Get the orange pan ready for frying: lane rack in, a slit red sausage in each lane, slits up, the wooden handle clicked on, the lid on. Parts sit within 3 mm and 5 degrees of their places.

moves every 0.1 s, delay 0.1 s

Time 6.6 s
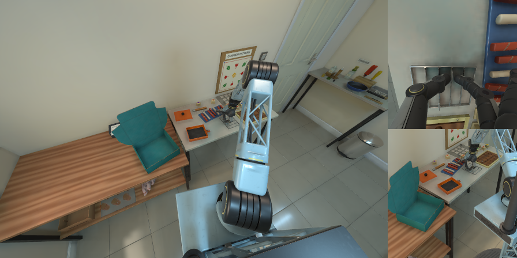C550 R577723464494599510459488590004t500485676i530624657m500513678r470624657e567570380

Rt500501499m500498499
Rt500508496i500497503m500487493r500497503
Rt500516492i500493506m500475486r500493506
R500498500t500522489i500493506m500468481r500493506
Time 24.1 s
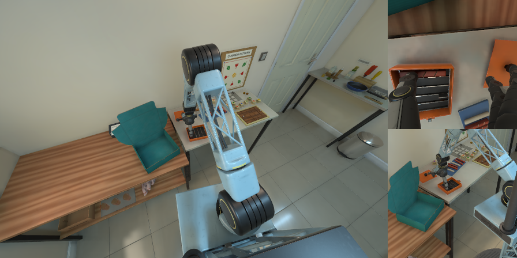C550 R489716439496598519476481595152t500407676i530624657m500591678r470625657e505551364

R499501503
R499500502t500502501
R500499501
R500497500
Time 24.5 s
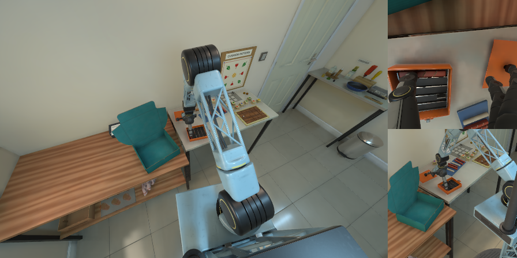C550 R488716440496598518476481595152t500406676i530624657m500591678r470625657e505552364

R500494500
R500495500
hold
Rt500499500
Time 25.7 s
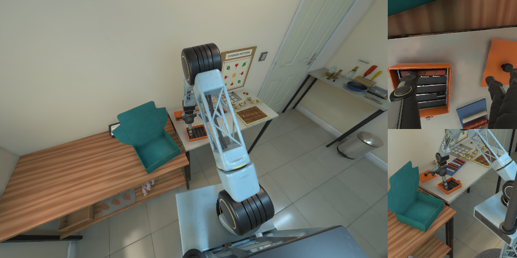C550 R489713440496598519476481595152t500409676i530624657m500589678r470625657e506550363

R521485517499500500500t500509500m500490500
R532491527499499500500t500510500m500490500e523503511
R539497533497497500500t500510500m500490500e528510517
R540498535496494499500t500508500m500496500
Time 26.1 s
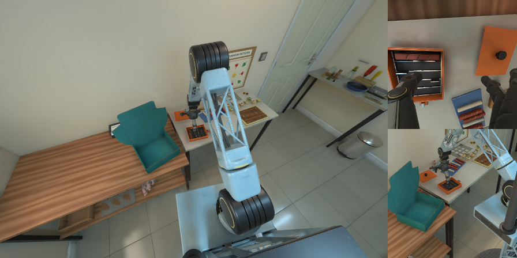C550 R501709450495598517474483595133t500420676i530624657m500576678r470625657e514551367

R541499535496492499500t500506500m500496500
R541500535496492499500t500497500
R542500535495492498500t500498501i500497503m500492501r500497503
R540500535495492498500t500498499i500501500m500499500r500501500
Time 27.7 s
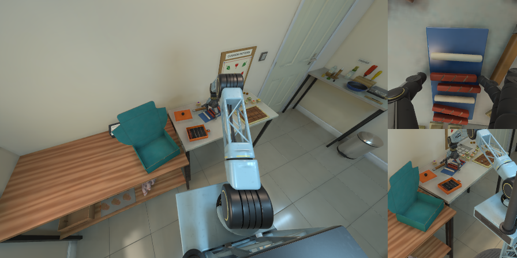C550 R544721487500600501449499586121t500427676i530622659m500571678r470622660e542587390

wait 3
R500501501t500503500i500502498m500497500r500503497
R500502502t500507500m500493500
R500503503t500510500m500495500
Rt500502500m500496500r500503497
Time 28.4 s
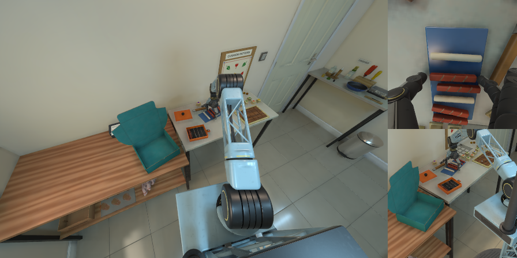C550 R544722487500600501449499586113t500431676i530621660m500567678r470621660e542589390

Rt500496500m500499500r500504496
Rt500498500m500495500r500503497
Rt500504500i500500499m500490500r500501499
R500499500t500509500i500496504m500485500r500497503
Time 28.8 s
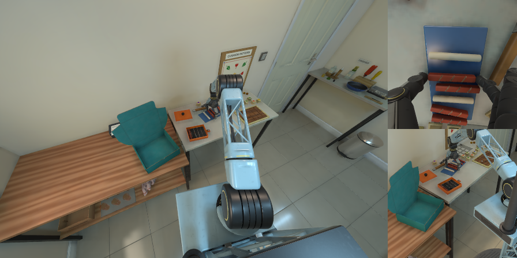C550 R544722488500600501449499586110t500430676i530621660m500564678r470620661e542589391

R500492500t500509500i500493506r500494505
R499483498t500510500i500493505m500486500r500493505
R493473491i500493505r500493505
R486468483500501501500i500493504r500495504
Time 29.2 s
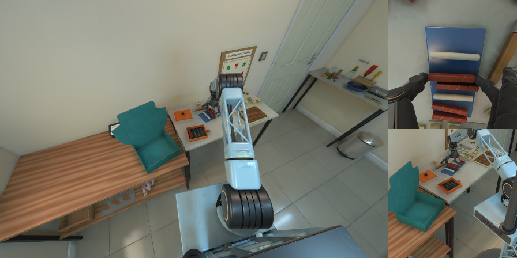C550 R544717487500600501449499586104t500433676i530613667m500561678r470613667e541583388

R477473472502502501500i500493504r500494504
R471483464503504502500t500507501i500493504m500489501r500496503
R467492459505506503500t500505501i500492504m500492501r500499501
R467497459507508503500t500503500i500495503m500495500r500504497
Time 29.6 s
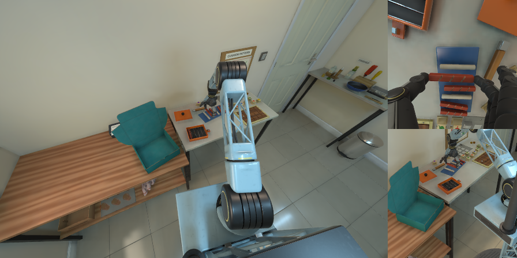C550 R533708475497600505453494588101t500434676i530604672m500559678r470605672e536564379

R467498458507509503500t500502500i500499500m500497500r500506496
R466498458507509504500t500501500i500505497m500498500r500507495
R466499458508509504500t500501500i500509495m500499500
R468499458508509503500i500511494m500499500r500506495
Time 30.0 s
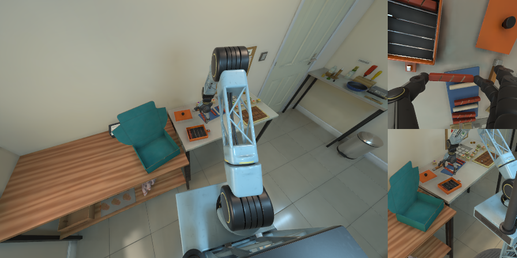C550 R519707457494598517466482592103t500434676i530603672m500560678r470612667e529549369

R466499458507509502500t500501500i500510494m500499500r500507494
R466500459506507502500i500506496m500498500
R470502462504504501500t500502500i500504497m500496500r500506495
R475504468t500503500m500494500r500504497
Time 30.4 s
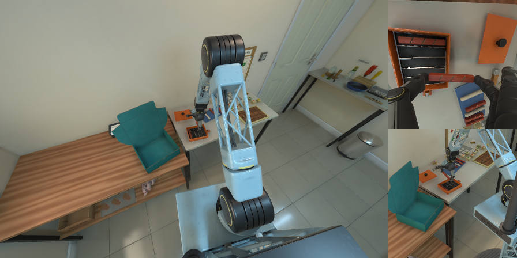C550 R505707440493595529478470593104t500434676i530615665m500561678r470613667e518541360

R482507479t500504501i500499500m500493500r500502498
R490508489499500500500t500506501i500498501m500491500r500501499
R497505496i500496503m500492500
R500502498t500505500i500493504m500493500
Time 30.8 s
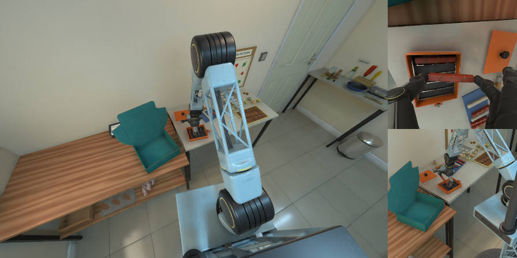C550 R498710432494595529478470593103t500434676i530614665m500560678r470611668e513541358

Ri500495503m500494500
R500500500t500504500i500498501m500495500r500505496
Rt500503500i500502499m500496500r500506495
Rt500502500i500504497m500497500r500508494
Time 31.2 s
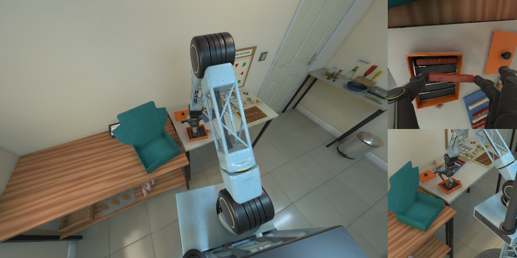C550 R498710432494595529478470593102t500434676i530609669m500560678r470610669e513542358

Ri500505496r500509493
Ri500506496m500497500r500509493
Rt500502500i500506496
Ri500505497m500498500r500505495
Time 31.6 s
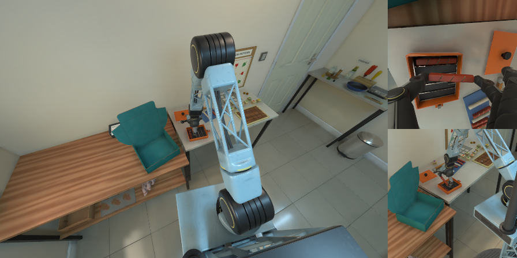C550 R498710432494595529478470593103t500434676i530616664m500560678r470617664e513542358

R500501500i500503497r500504496
R500508501501500500500m500497500
R500516502i500502498m500496500r500504496
R500518502t500503500i500504497m500495500r500504497
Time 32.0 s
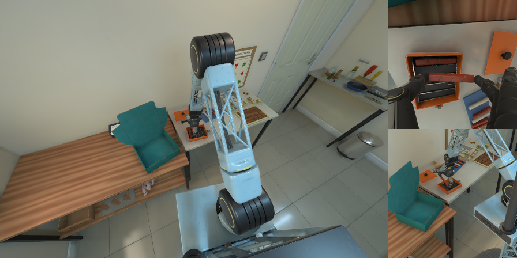C550 R498712432494595530478470593104t500434676i530616664m500561678r470617664e512544361

R499514501i500504497m500494500r500503497
R500510500i500502498
R500507500m500495500
Rm500496500
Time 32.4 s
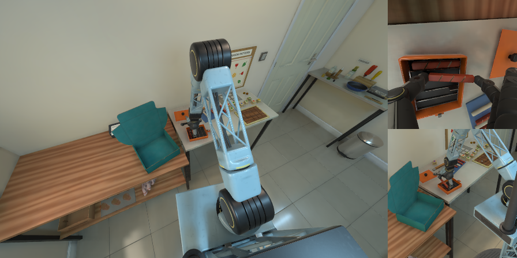C550 R498718433494595530478470593103t500434676i530619662m500560678r470615665e512547364

R500501500t500502501i500498501m500497501
Ri500499501r500506495
Ri500501500r500507494
Rt500502500i500501499m500496500r500505496
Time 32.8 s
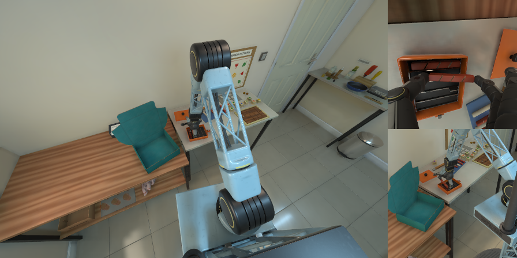C550 R498718433494595529478470593104t500434676i530619662m500561678r470615665e512548364

R500502500t500501500i500499500m500499500r500501499
R500502500501499500500t500499500i500502498m500501500r500499501
Ri500503498
R500502500t500498500i500505496m500501500
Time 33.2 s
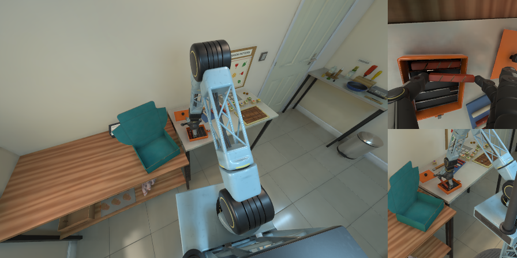C550 R497718433494595529477470593105t500434676i530616665m500563678r470614666e512548364

R500501500m500501500
R500499500t500495500i500502498m500503500
R499494503499500500500t500491500m500507500r500503497
R498488508497500500500t500487500i500503497m500510500r500507495
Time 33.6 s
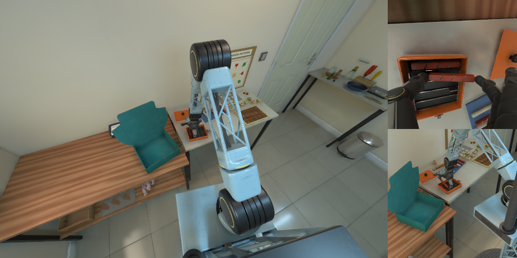C550 R497717433494596529477471593113t500430676i530619662m500566678r470615666e512547363

R496486517496500499500t500489500i500504496m500511500r500506495
R493487527496500499500t500490500i500505496m500511500r500509493
R491491536496500499500t500491500m500510500r500505496
R490495539496500499500t500491500m500511499r500505495
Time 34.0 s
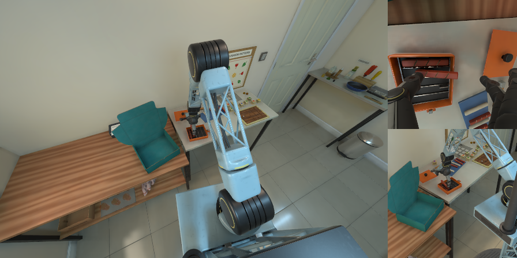C550 R495712444495597523477477595140t500417676i530625657m500580678r470621660e510549364

R493501529497500499500t500493501m500510500r500503497e489518511
R496505516498500499500m500507500e492513507
R499505503r500502498e497506503
R502504497t500498500e501500500
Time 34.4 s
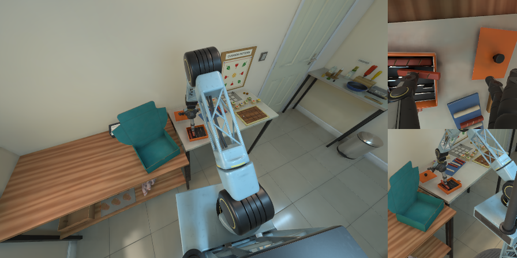C550 R493712452496598518477482596152t500408676i530625657m500591678r470624657e507555367

R503504493t500499500e502496498
R503504491e502496498
R503503490e503495497
R503503490t500502501e503495497
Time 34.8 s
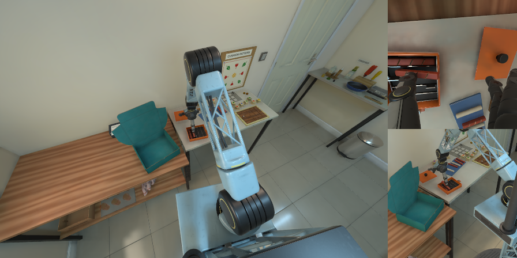C550 R494713449496598518477482596152t500405675i530625657m500591678r470625657e507553366

R503503491e502496498
R502501492e502496498
R503502489e502496498
R503504487e502496498
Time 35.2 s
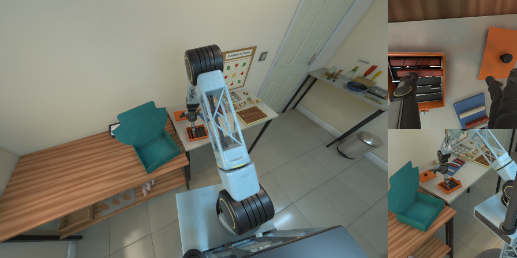C550 R495714445496598519477481595152t500407676i530625657m500591678r470625657e508552366

R502506491e501500500
R501507496e500503502
R501505498e501502502
R502503498e501500501
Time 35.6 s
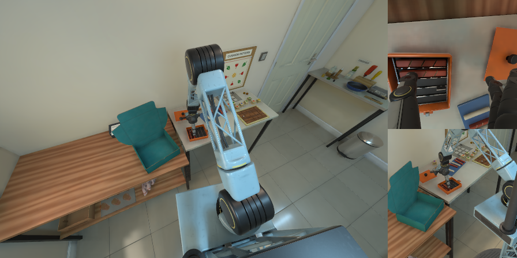C550 R495716442496598518477481595152t500407676i530625657m500591678r470625657e508552366

R502502497e501500500
R501502497t500501500e502499500
Re502499500
R501501500
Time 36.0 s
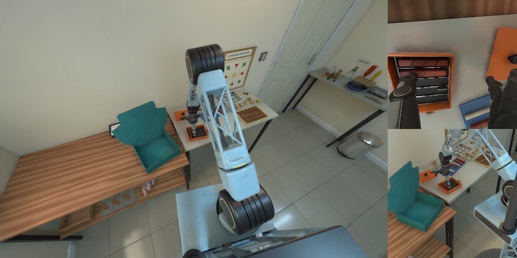C550 R496716441496598518477482596152t500407675i530625657m500591678r470625657e508552366

R501498500t500502501
R500495500
R500496500
R500498500t500500501
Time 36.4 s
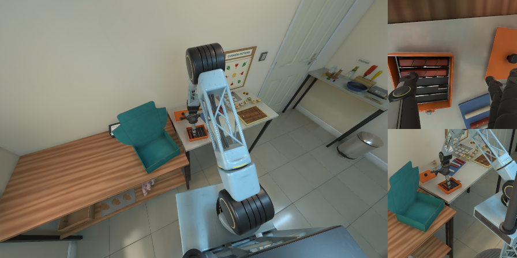C550 R496715441496598519477481595152t500408676i530625657m500591678r470625657e509550365

Rt500499500
hold
hold
hold
hold
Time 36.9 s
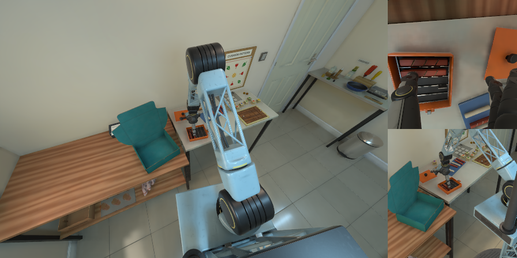C550 R496715441496598519477481595152t500407676i530625657m500591678r470625657e509550365

R501503500
R502506501500500501500
R501505502
R500502502
Rt500501500
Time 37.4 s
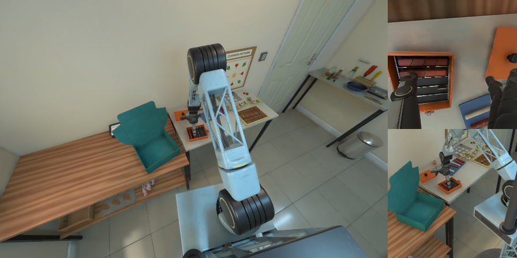C550 R496716442495598518477481595152t500406676i530625657m500591678r470625657e510552366

R499500500
R500497500t500502500
R499495500
R499496500
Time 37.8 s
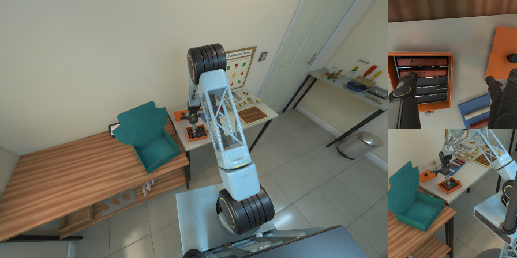C550 R496715442495598519477481595152t500408676i530625657m500591678r470625657e510551365

hold
Rt500499500
hold
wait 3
R503491503t500504500m500496500
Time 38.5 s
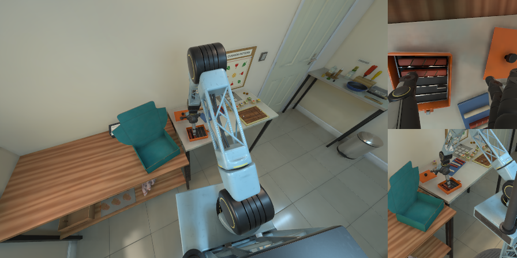C550 R496714442495598519477480595152t500407676i530625657m500591678r470625657e510550365

R508484508t500508500m500493500
R520484519t500510500m500491500
R531491530499499500500t500510500m500490500
R537496538497496499500t500510500m500490500
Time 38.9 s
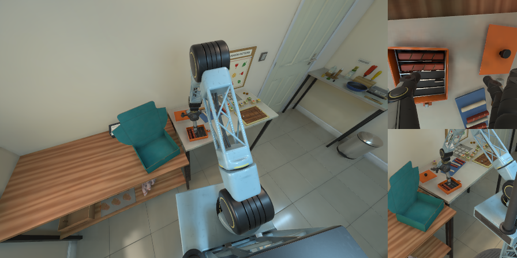C550 R502709448495598519477480595142t500416676i530624657m500582678r470625657e516549367

R538499539496494499500t500508500m500491500e525519520
R538500539496493499500t500506500m500496500
R538500539496493498500t500499500m500500499
R539500540495493498500t500499501i500499501m500494501r500497502
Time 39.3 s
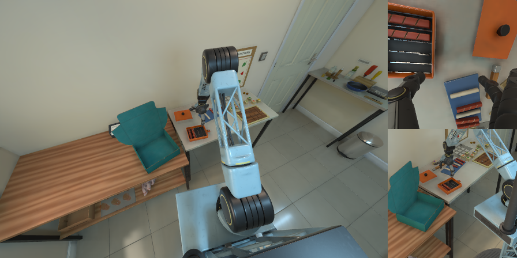C550 R518708464496599512468487594124t500425676i530624657m500572678r470625657e527559375

R538500539495493498500t500497500i500500499m500500499r500500501
R538500540496493498500t500502499m500499500
R538501539496493498500t500502499i500501499m500499500
R538505539497493498500t500506500i500501499m500492501r500497503
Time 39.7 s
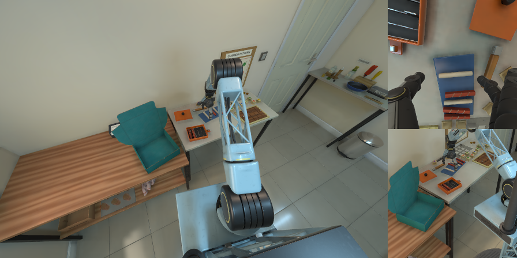C550 R534708480498600504458495590124t500424676i530621660m500571678r470624657e536574385

R535512537498494498500t500502500i500504496m500501500r500501500
R526521527499497499500i500505496
R516528516m500504499r500501499
R507525508
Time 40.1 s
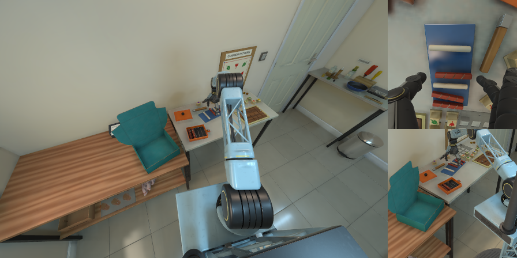C550 R548715493499600500451500587120t500427676i530622659m500570678r470624658e543593392

R501517503i500501499r500501499
R499507500r500502498
hold
hold
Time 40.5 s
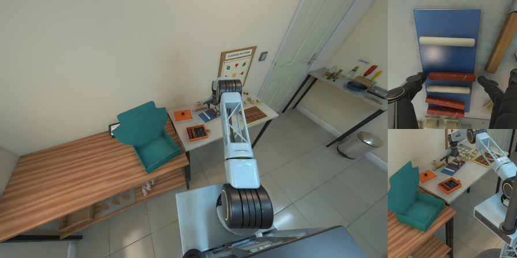C550 R549721495499600501452499588120t500427676i530625657m500571678r470623659e543596393

hold
hold
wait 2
R500501501t500503499m500496500r500502498
R500503501t500507499m500494500
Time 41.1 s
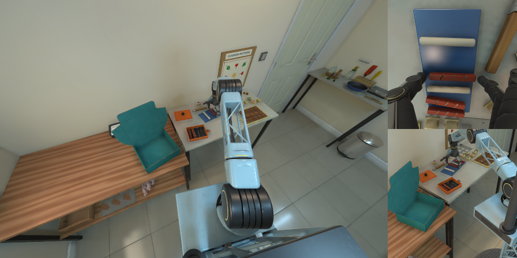C550 R549721495499600501452499588120t500427676i530625657m500571678r470623659e543596393

Rt500510499m500494500
R500502500500499500500t500503500m500494500
Rt500499500m500499500
Rt500498501i500499501m500494501r500502498
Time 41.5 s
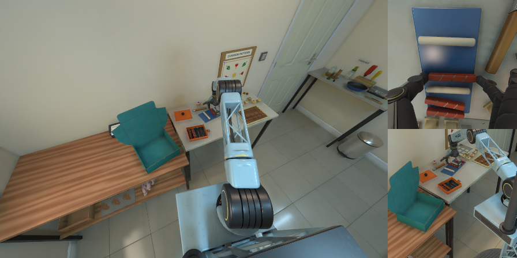C550 R549722495499600501451499587109t500433675i530625657m500565678r470622660e543597393

Rt500503501i500495504m500490501r500499501
R500499500t500506501i500493506m500486501r500495504
R500492499t500507501i500493506m500489500r500492506
R498482498t500510501i500492506m500487500r500491507
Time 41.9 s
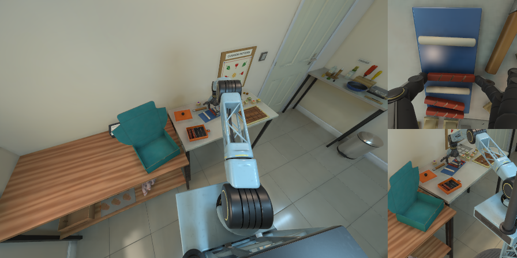C550 R549722495499600501451499587106t500431676i530619661m500561678r470618663e543596393

R493471490t500511501i500492506r500492506
R486467481t500511500i500492506r500492505
R479474470501502500500i500492505m500488500r500496503
R474484462503504501500i500492505m500487500r500497502
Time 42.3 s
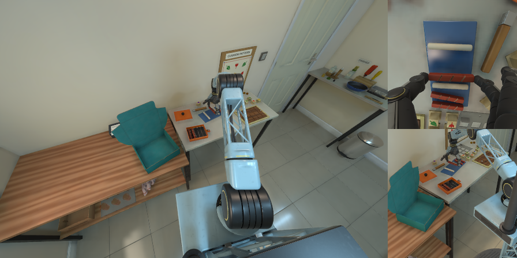C550 R545710489499600502451498587102t500434676i530611668m500560678r470608670e540580387

R472493458505505503500t500507500m500488500r500496502
R471496457506506504500t500504500i500494503m500490500r500499500
R471498456507507503500t500503500i500496502m500493500r500503498
R470498455508508503500t500502500i500499500m500495500r500509494
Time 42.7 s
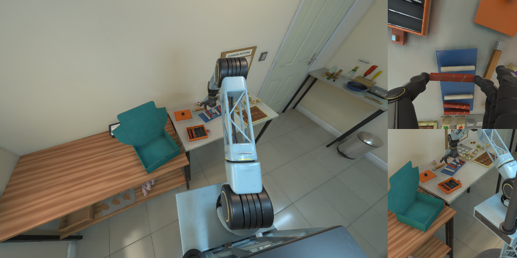C550 R532707472496599510459489590101t500435676i530602673m500559678r470601674e535560377

R469498454508508503500t500501500i500502498m500497500r500511493
R470499454507508503500t500501500i500506496m500498500r500511492
R470499455507507503500i500509494m500499500r500511492
R469500455506506503500t500502500i500509495m500497500r500508493
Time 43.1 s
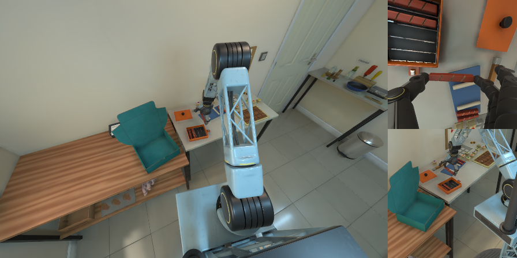C550 R519707453494597523471476593102t500434676i530605671m500560678r470610669e528546366

R472501458504504502500i500505497r500507495
R474504463t500504500i500502499m500495500
R481507474t500503500i500501499m500496500r500505496
R489508485i500502499r500504497
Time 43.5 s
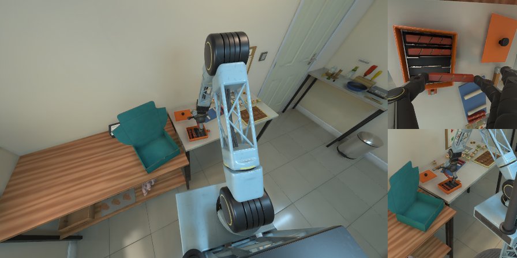C550 R507708436493595529476470592103t500434676i530611667m500560678r470615665e521541360

R496506494i500503498
Ri500503498r500504497
Ri500503498
R500500500500500500500
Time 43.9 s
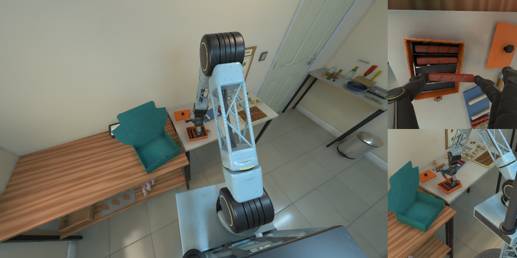C550 R506710434493595529476470592103t500434676i530614665m500560678r470619662e520541360

hold
hold
hold
R500507502
R500515503
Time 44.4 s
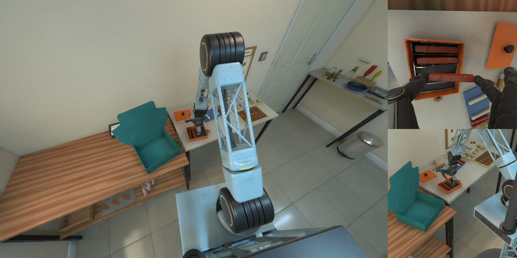C550 R505711434493595529476470592103t500434676i530617664m500560678r470620662e520542361

R500517502
R500513501
R500509500501501500500
R501507500
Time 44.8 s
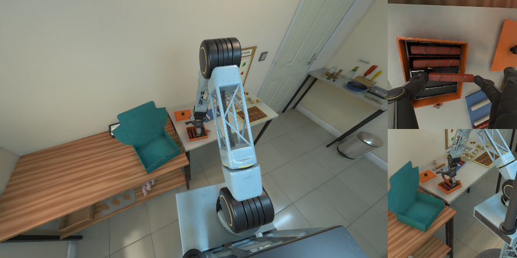C550 R505717435493595529476470592103t500434676i530616664m500560678r470620662e520547365

hold
R500501500
hold
hold
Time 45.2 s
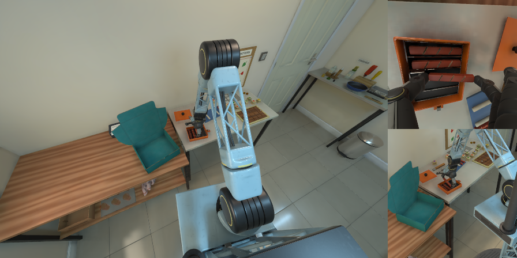C550 R505718435493595529476470592103t500434676i530616664m500560678r470620662e520547365

R501500500500500501500t500502500m500497500
Rt500501500m500499500
Rt500499500m500501500
hold
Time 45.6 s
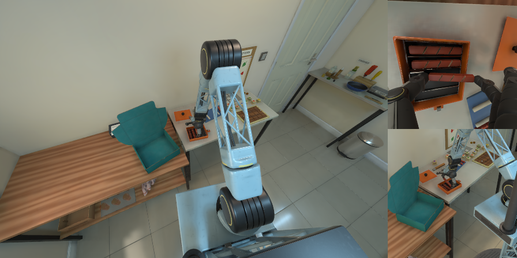C550 R506718435492595529477470592104t500433676i530616664m500561678r470620662e521547366

R499499500t500499500m500501500
R500497501t500498500m500501500
R500492504498500500500t500496500m500503500
R498488508496500499500t500493500i500503498m500507500r500502499
